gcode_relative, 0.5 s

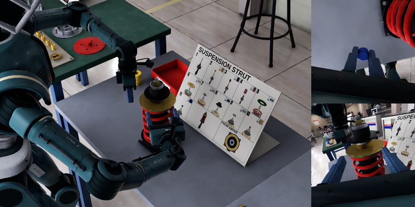R 487 -102 971, 13 99 0, 99 -13 0, 80. L 428 123 898, -1 1 -100, -18 -98 -1, 23. Base. Camera 147 -1304 2022, 20 75 -63, 96 -29 -4

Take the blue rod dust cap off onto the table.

T2 G91 G1 X-12.1 Y18.0 Z-106.7 A0.0 B0.0 C0.0 S13.5
